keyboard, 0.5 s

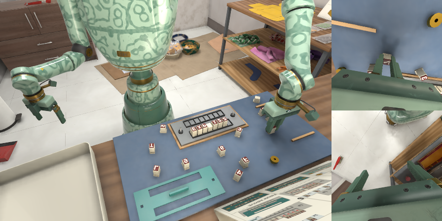R -535 583 594, 0 100 0, 98 0 -22, 110. L 360 549 470, 0 100 0, -95 0 -30, 19. Base. Camera 585, -4 69 73, 100 5 0

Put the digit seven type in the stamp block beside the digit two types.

L> a1 r37 x8
